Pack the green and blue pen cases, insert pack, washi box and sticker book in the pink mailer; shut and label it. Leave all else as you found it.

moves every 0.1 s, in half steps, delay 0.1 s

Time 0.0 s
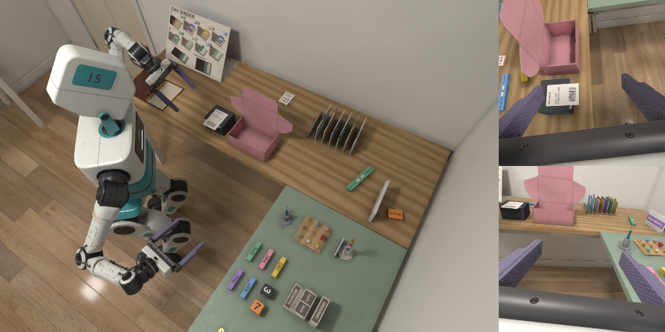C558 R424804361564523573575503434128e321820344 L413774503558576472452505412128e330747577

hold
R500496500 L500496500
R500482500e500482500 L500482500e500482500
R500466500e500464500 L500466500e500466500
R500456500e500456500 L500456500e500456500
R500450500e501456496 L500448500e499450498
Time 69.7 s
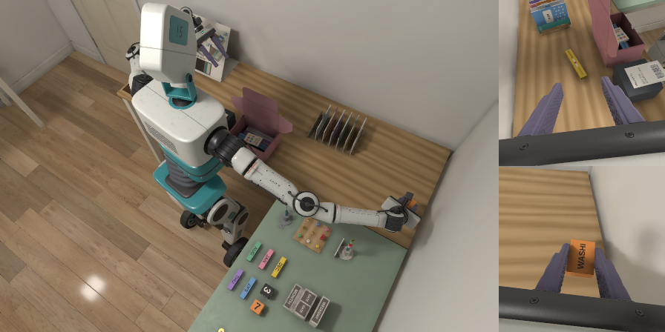C558 R638819392553565555572500430040e529766368 L449785571557564449434500425064e353762561

R445508553500484500500
R430512564502482499500
R417512570502480499500
R413508569502480499500
R410506568503478501500
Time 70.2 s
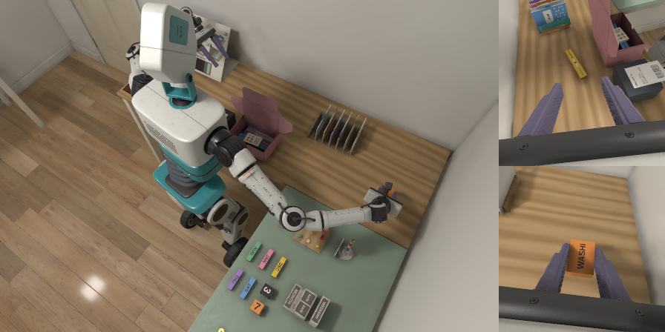C558 R621822408544565562582499443040e517773357 L449785571557564449434500425064e353762561

R410504566503476501500
R407504565503474501500
R407504563502472499500
R406502561500470500500
R404500562501470502500
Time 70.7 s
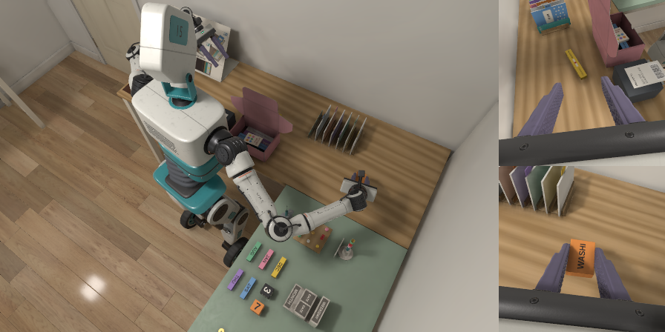C558 R596823425530564571593499462040e505777351 L449785571557564449434500425064e353762561

R402498560501470502500
R401498558501470502500
R402498556501470502500
R402498556501470502500
R402496556502468499500
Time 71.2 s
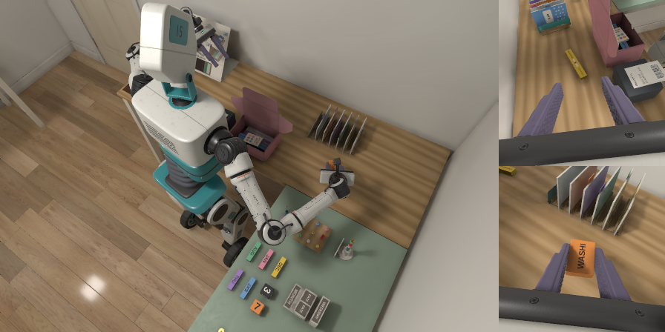C558 R569822442509564576599500489040e500779349 L449785571557564449434500425064e353762561

R402494554502468499500
R401494552501468502500
R400494550501468502500
R400494550500468500500
R400494550500468500500
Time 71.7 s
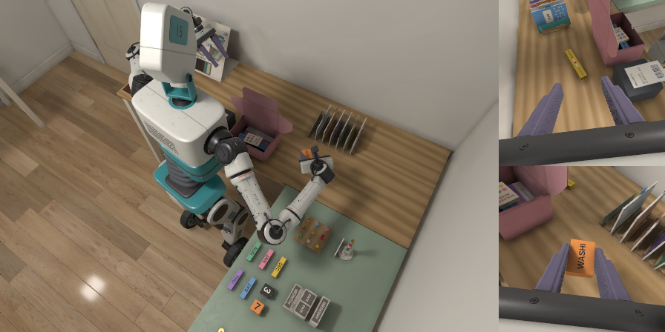C558 R541821456486564576598500519040e501779349 L449785571557564449434500425064e353762561

R402494549500468500500
R402494549501468502500
R402492549501468502500
R402492549500470500500
R404494547500470500500
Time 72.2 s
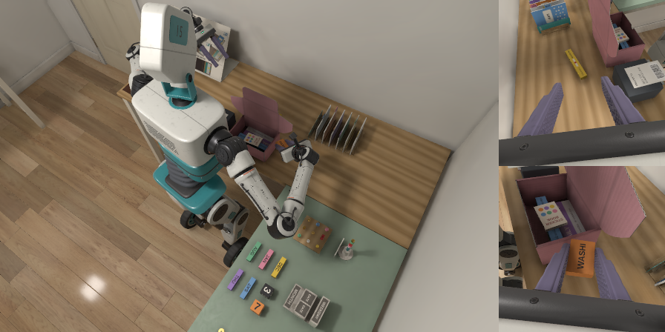C558 R513819470463564567588500548040e511776355 L449785571557564449434500425064e353762561

R404494547502470499500e536534560
R406492548503472501500
R408492548501472502500
R422494539500476500500
R444496528500484500500
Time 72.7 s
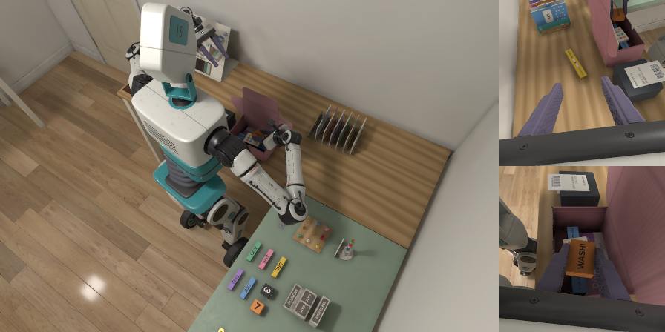C558 R489818482448564556573500568040e521785372 L449785571557564449434500425064e353762561

R469498516500492500500
R489498505500496500500
hold
hold
hold
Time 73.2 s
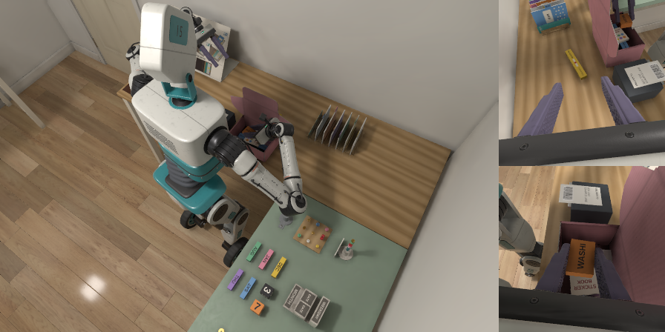C558 R478817487442564550565500576040e521791381 L449785571557564449434500425064e353762561

R501504502
R503522510
R507540515
R506548513
R504548505
R503538501
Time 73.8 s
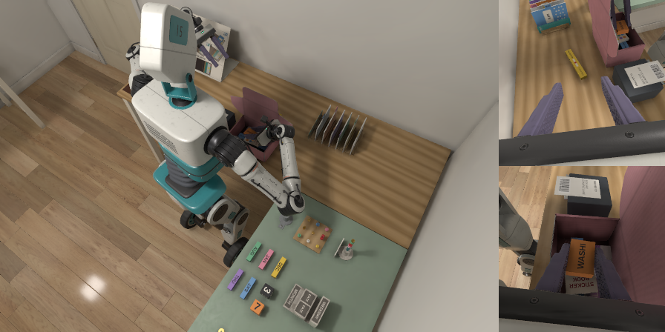C558 R479824490441564549564500576040e519794382 L449786571557564449434500425064e353762561

R500526500500500500510
R500514500
hold
hold
hold
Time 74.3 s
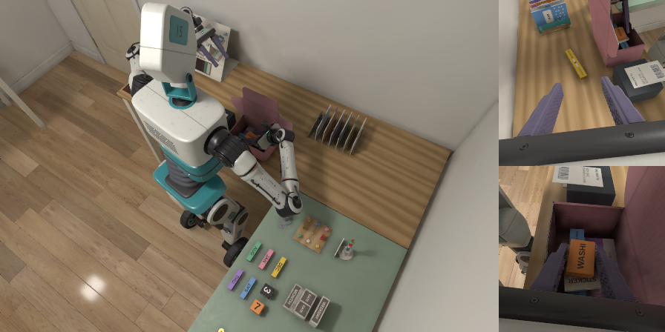C558 R480831490441564549564500576050e518795382 L449785571557564449434500425064e353762561

hold
hold
R499476498 L521508502500500500497
R499452496 L546516507500500500496
R501438491 L571524511
R504428486501500502493 L586530513
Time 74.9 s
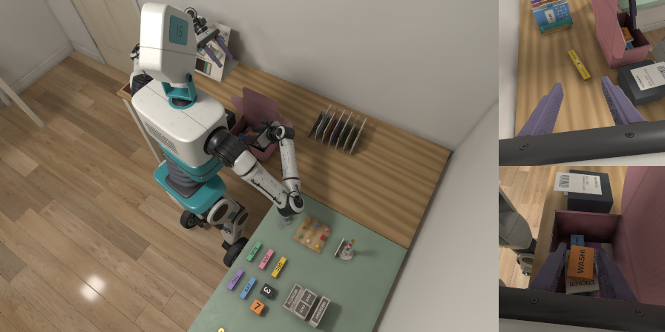C558 R479824489442564549565500576050e519793382 L456788572557564449433500425060e358763562

R514414479e522470489 L592532513
R526404475503500503487 L590532514
R532400475 L571526511
R535400477503498503500 L549516508
R536400480 L525508505
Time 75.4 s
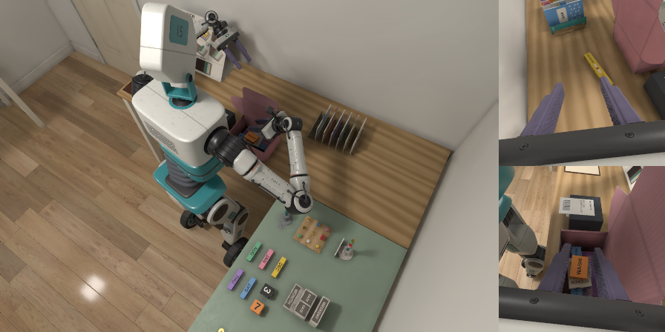C558 R486798483441563551565499576037e526783378 L478796575557564448433499426060e380766564

R540400487501498504500
R549404497501498504500
R557410509501498502497
R562418525500500500500
R563428535497502497500
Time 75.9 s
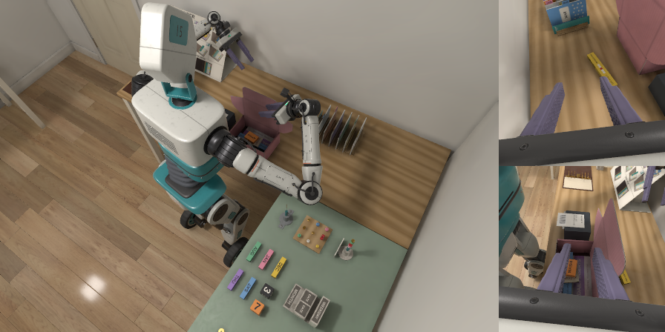C558 R499772482439561551564500577036e534773384 L480796575557564449434500425060e383766564

R551450534496504495500
R536468528497504497500
R519484515
R506496505 L500500500
R501500502502502499500
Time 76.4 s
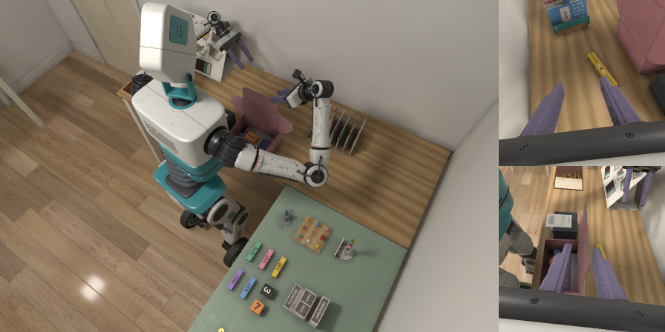C558 R509762489442564550565501576034e541768399 L480796576557564449434500425060e383766564

R500500500
hold
hold
B500500507
B500500519
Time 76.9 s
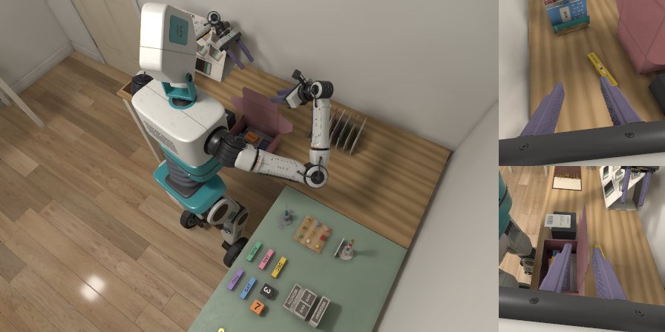C558 R509762489442564551566500575034e541768398 L480796576557564449434500425060e383766564

R499500503 B500500533
L497500503 B500500544
B500500554
R498500501 L498500501 B500500563
B500500569
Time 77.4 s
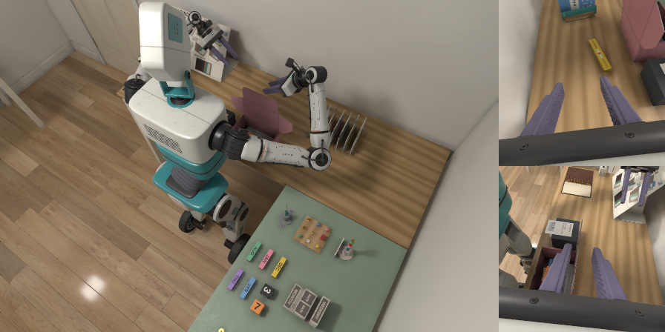C558 R501762503435564541553500585034e545768416 L457796584565564459447500415060e366766559

L498500501 B500500572
B500500573
B500500571
B500500567
B500500560
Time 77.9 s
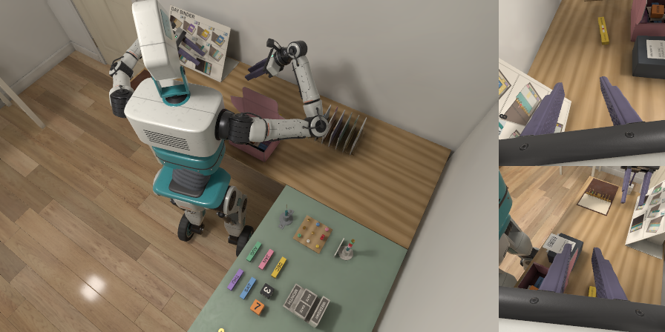C558 R480762525426564521528500596034e547768452 L416796591574564479472500404060e336766541

B500500551
L502500499 B500500540
B500500528
R502500499 L504500499 B500500515
R504500499 B496500504
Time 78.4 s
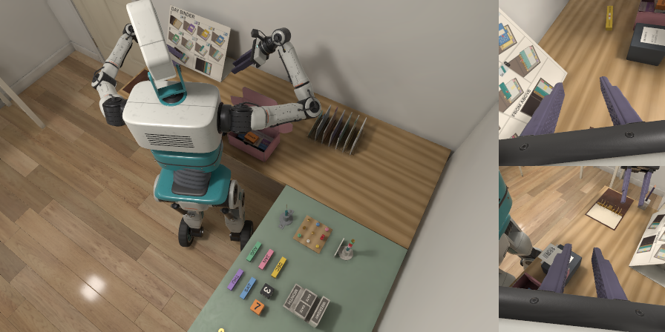C558 R466762534424564509512500599034e543768476 L392796589576564491488500401060e319766525

B485500499
B470500499
L499496496 B456500500
B448500501
B445500501
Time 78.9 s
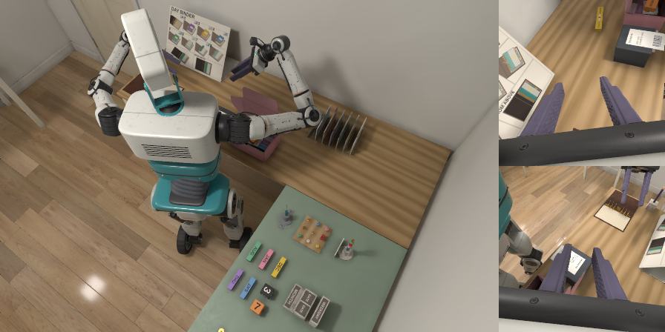C558 R464762519424564509512500599034e541768465 L390796574576564490487500401060e318766513

B447500500
B454500500
B466500500
B481500500
B495500497
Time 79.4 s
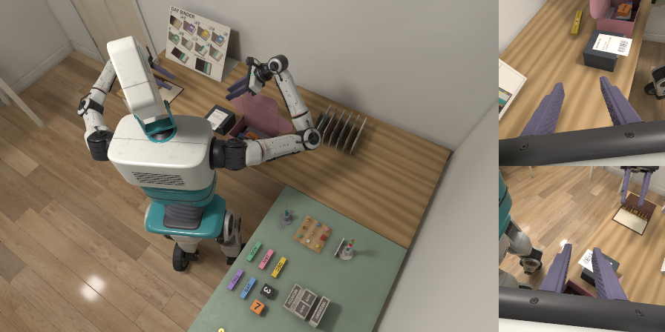C558 R461762494424564510512500599034e538768438 L387796549576564491488501401060e314766486

B502500487
B502500473
L504498499 B500500458
B499500446
R502500499 L504500499 B499500437
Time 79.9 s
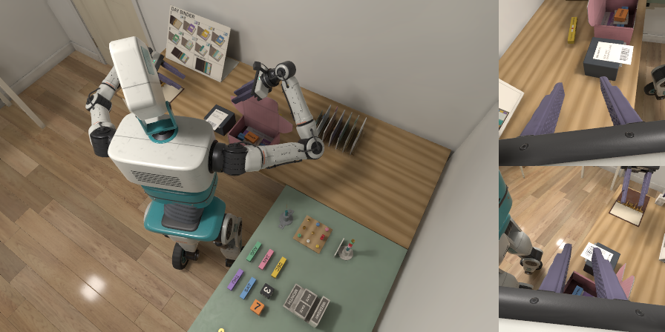C558 R470762489425564517522500598034e540768427 L402796551575564483478500402060e321766492

R502500499 B500500432
L502500499 B500500430
B500500432
B500500438
B500500447
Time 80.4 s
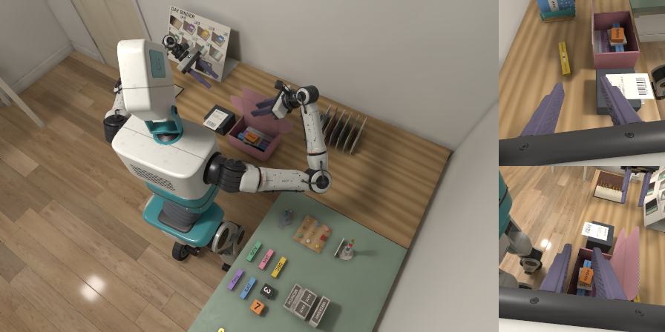C558 R491762470432564536546500589034e542768393 L441796548568564464453500412060e347766512

L498500501500500500500 B500500459
B500500472
R499500503 L499500503 B500500487
L497500503
hold
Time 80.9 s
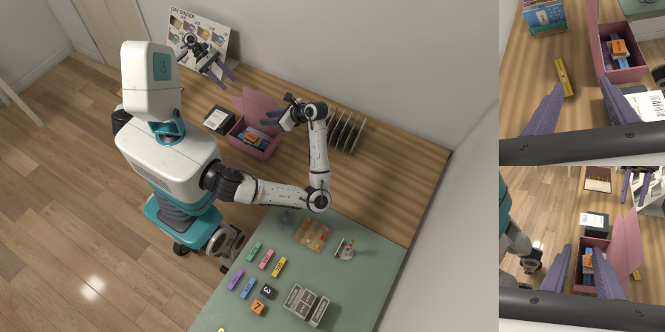C558 R498762461436564543556500583034e540768374 L458796543563565457443500418060e363766520

R498500501
hold
hold
hold
R521492502501496502500 L510504505
R547484502501490504500 L521508508
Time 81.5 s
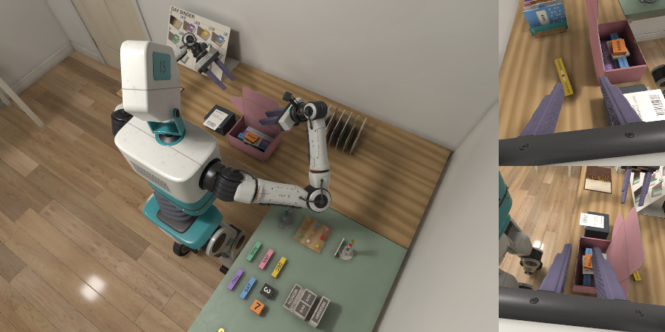C558 R498762461436564543556500583034e540768375 L457796544563564457444500417060e363766520

R572478503501484504500 L526510509
R590476505501480504500e512458538 L519508509
R598476511503482501500e515436535 L510504505
R599482515502486499500e512430538
R586498519499494498500e506442534
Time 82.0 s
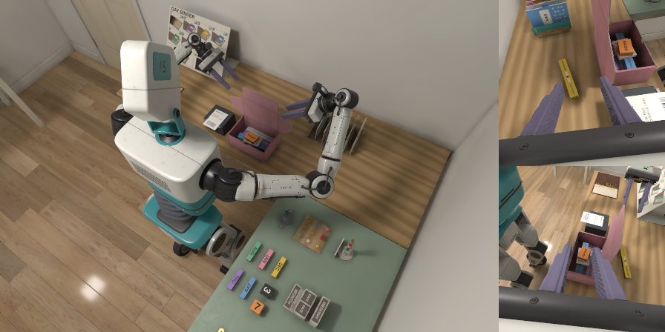C558 R521755463428561533542500591034e542759384 L462798546563564457444500417060e369765520

R567520525498502494500e504454520 L500502500
R540548536497510490500e501484502
R514572546497516490500e499512490
R494590548498516494500
R481594548499514498500
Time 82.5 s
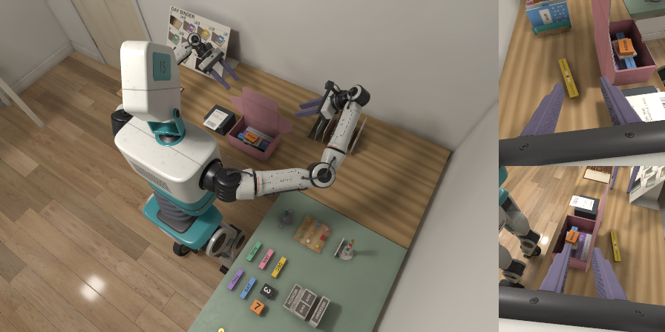C558 R532767472432565536547500588034e543751389 L462798545563564457444500417060e369765520

R473592546500514500500
R468586546502512499500
R473566534502508499500
R482546522501506502500
R491522511
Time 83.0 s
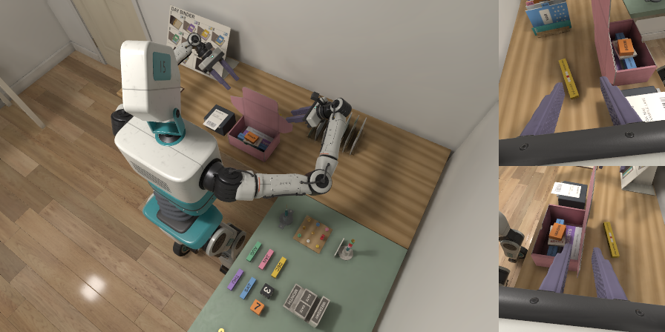C558 R525789483436564542555500583034e541762387 L462798545563564457444500417060e369765520

R497506503
hold
hold
hold
Le506514494
Le514524491
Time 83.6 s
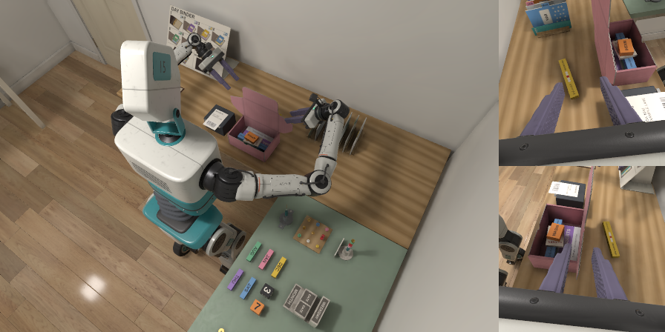C558 R524791484436564543556500583034e541764387 L462798546563564457444500417060e369765520

Le516524491
Le516520491
hold
hold
hold
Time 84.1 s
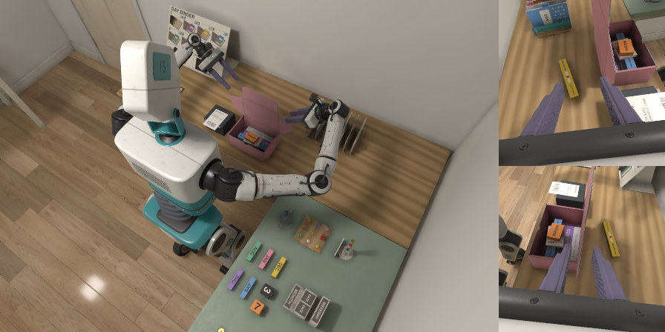C558 R524791484436564543556500583034e541763387 L462798545563564457444500417060e373771518

R486514509 L511510495
R472530519499502498500 L521520485
R458544528 L533534477
R449550533502500499500 L538538473
R448554535 L533532477
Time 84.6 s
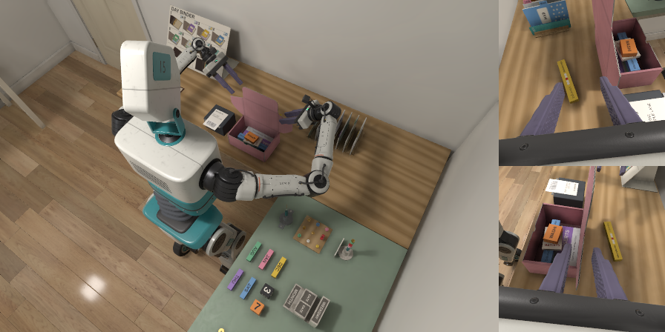C558 R517798489437565543557500583034e540766388 L468804542563564457443500418060e374773517

R452550534 L522522485
R460540527 L510512493
R471530520
R485516511
hold
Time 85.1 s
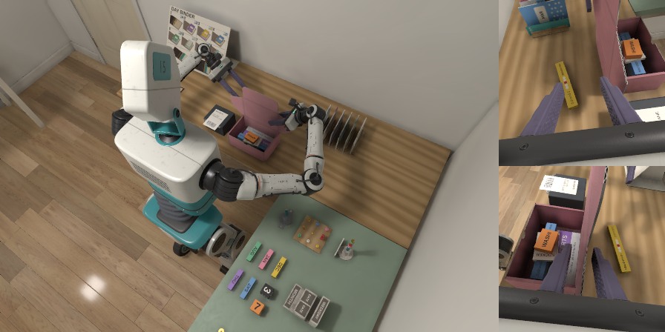C558 R506809496437564543556500583034e536773393 L472808539563564457444500417060e377776515

hold
R499500498500500500466
hold
hold
hold
hold
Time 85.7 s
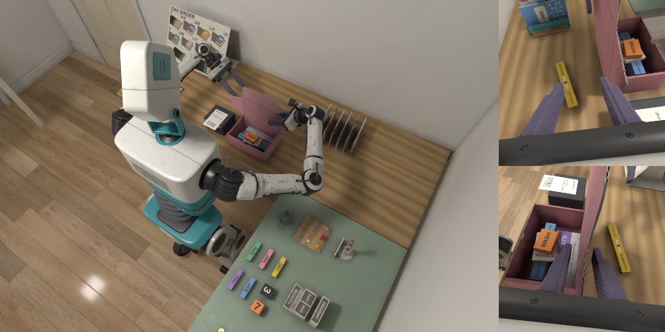C558 R506810496437564543556500583029e536773393 L472808539563564457444500417060e377776515

hold
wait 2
L499500498
L493500483
L486500469e472526490
L483500459
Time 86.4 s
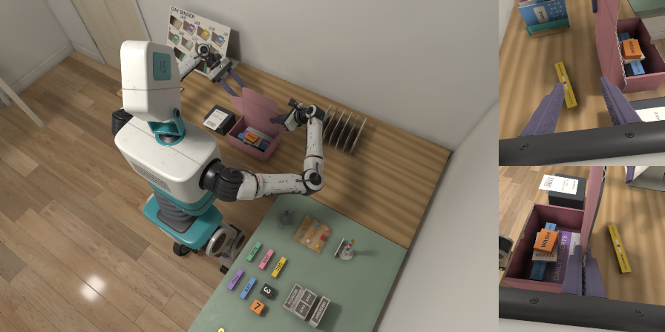C558 R506810496437564543556500583002e536773393 L471808538563564457444500417060e375777515

L486500454
L493502450
L500502446
L509504447
L516506451
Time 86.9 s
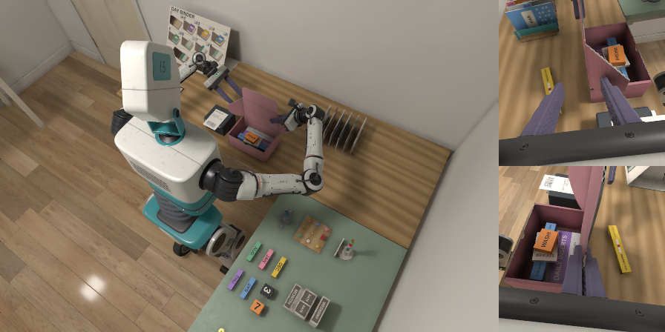C558 R506810496437564543556499583002e536773393 L468808525563564457444500417060e366783512

L524508457
L532508461
R501498502 L539508469
L543510478
L542508487
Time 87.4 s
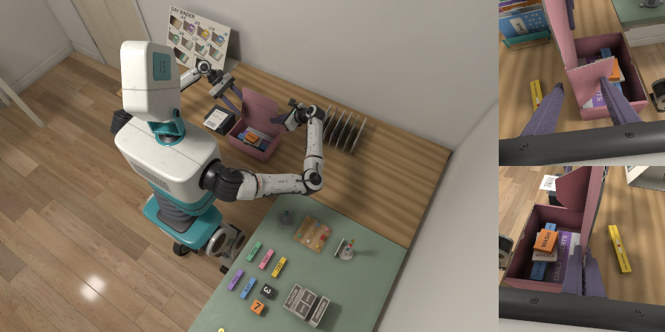C558 R506810496437564543556500583002e536773394 L475810513563565457443500418060e369787510

L534508494
L520504496
hold
hold
hold
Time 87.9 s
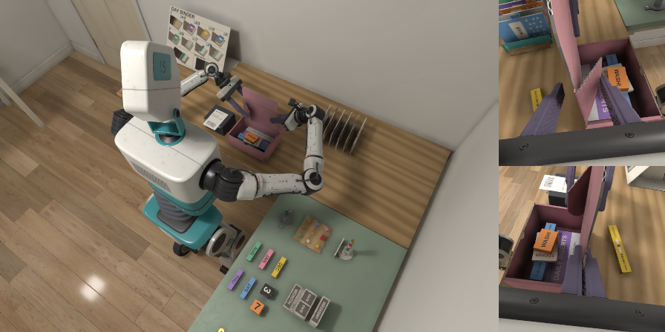C558 R506810496437564543556500583002e536773394 L483811511563564457443500418060e375787509

L501500502500500500460
L501500502500500500460
R500500500 L500500500500500500460
hold
L500500500500500500460
L498500501500500500465
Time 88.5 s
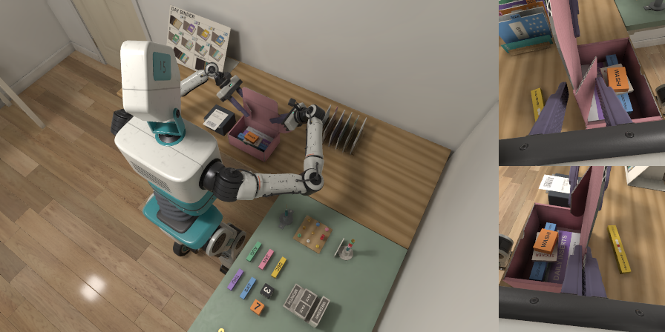C558 R506810497437564543556500583002e536773394 L483811511563564457443500418035e375787509

hold
L500500500
R502500499500502500540
R502498499500502500540
R500498500500500500540
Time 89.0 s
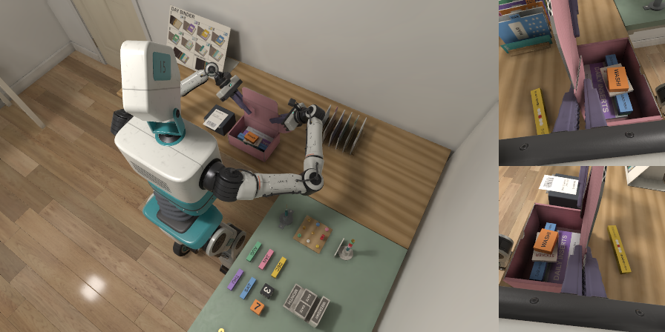C558 R506810497437564543556500583002e536773394 L483811511563564456443500418008e375787509

R500500500500500500540
R500502500500500500540
hold
hold
hold
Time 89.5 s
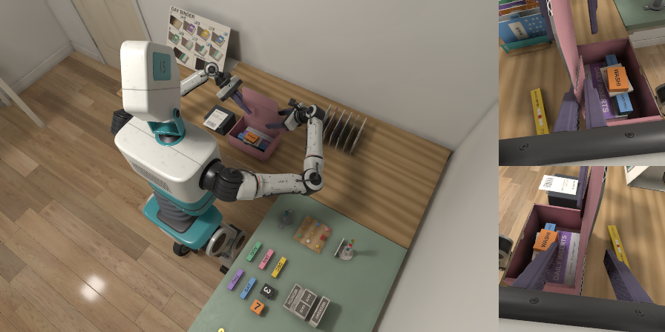C558 R506809497437564543556500583075e536773394 L483811511563564456443500418008e375787509

R503500497
R515498483
R533494465
R552492446
R559490435
R546490439
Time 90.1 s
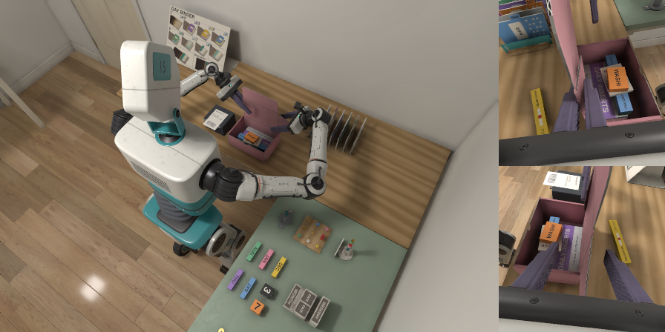C558 R513808489437564543556500583075e538772387 L483811511563564456443500418008e375787509

R519494448
R483496453
R455496457
R439494471
R431494488
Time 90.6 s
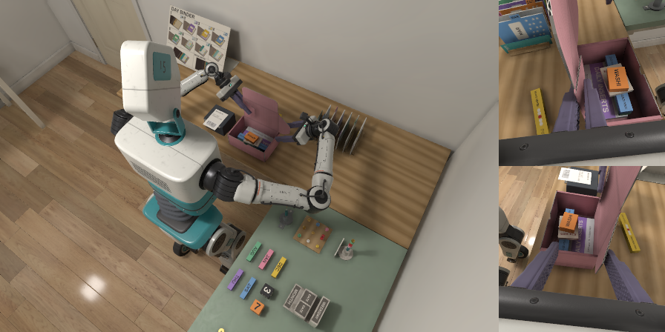C558 R515807475437565544557499582076e539769372 L483811511563564456443500418008e375787509

R437496501 L501500502
R452498507
R470500505 L499500498505498496500
R486504496 L496500495510498493500
R492506488 L496502493515498489500
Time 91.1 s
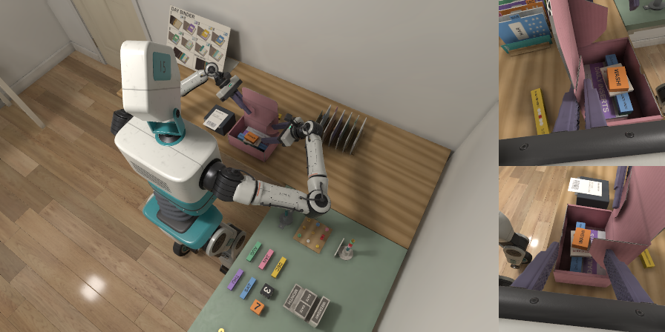C558 R501806474437564544557500582075e539770370 L482811511563564457443502418008e374787509

R489508485 L495502489521498485500
R486510483 L492504488524500482500
R488512483 L492504488524500482500
R488514483 L492506488526500481500e459524475
R489516485 L491508486526500481500
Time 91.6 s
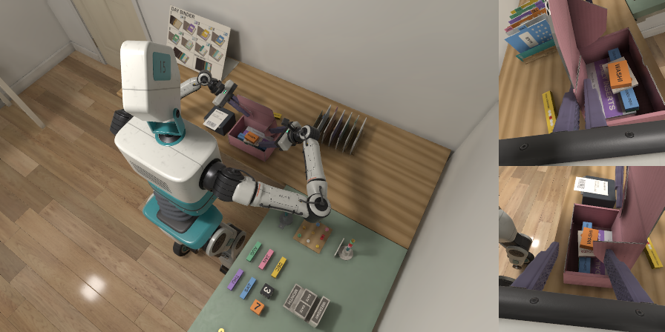C558 R498808470437564544557500582075e538769365 L480812509572562471446526420008e363792506

R489518485 L491508486524500482500
R491518484 L491508486524502482500
R498518482 L494508487521502485500
R508516479 L495508489517502486500
R511512482 L495506491513502489500
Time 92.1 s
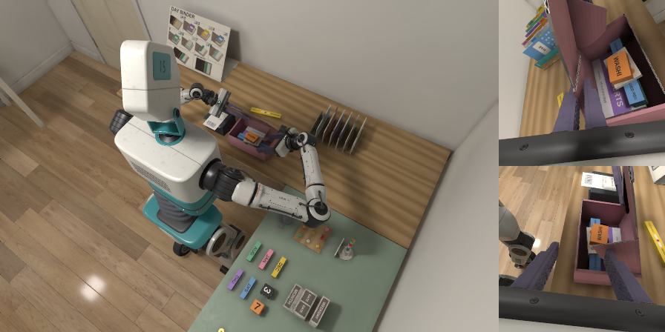C558 R496813465437564543556500583075e538769361 L478814505582555485452553430008e352797499

R510506484 L496506493510500493500
R519490481 L499504496505500496500
R533470477
R543450478
R545436484
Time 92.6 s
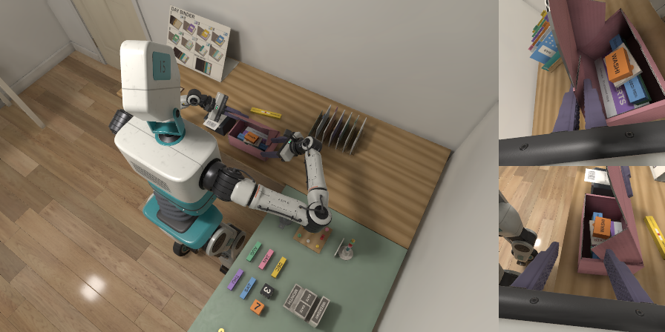C558 R501811460437564544557500582075e537765355 L478815504586551490456562435008e348798496

R536426508
R523418533
R516412550
R511412555
R498422559e513494576
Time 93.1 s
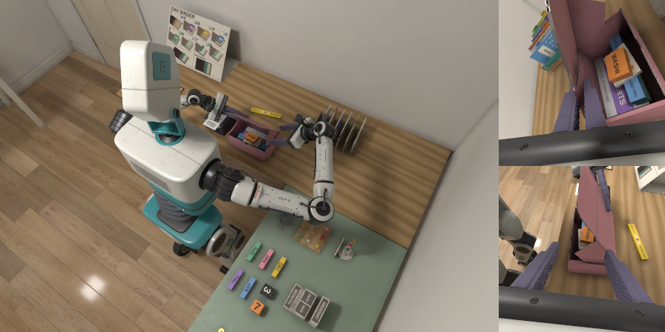C558 R510790464437564543556500583075e540762362 L478815504585551490455562435008e348798496

R484438562e509490570
R459466563
R438494562
R426514557
R425524549
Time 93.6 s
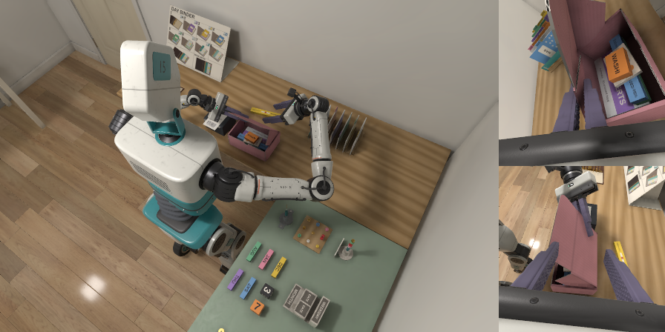C558 R501777481437565543556500583075e542761382 L478815504585551490455561435008e348798496

R434532525
R448540500
R461548483
R472556477
R482564483
